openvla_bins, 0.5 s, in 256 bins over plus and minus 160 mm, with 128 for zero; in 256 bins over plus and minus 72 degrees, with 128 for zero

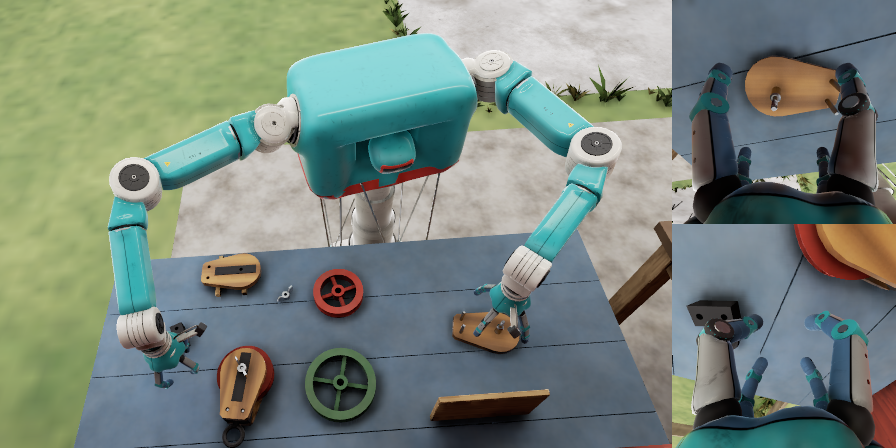R -359 320 1073, 5 58 82, -30 79 -54, 63, tips 0 -38 123, 38 0 123, 0 38 123, -38 0 123. L 380 210 1093, 4 58 81, -82 49 -31, 126, tips 0 73 123, 73 0 123, 0 -73 123, -73 0 123. Base. Camera 1944, -4 -58 -81

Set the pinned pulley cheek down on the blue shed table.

128 128 128 128 128 128 127 128 128 128 128 128 128 128 128 128 128 128 128 129 136 137 128 128 128 255 128 128 128 128 128 128 128 128 128 128 128 128 128 128 128
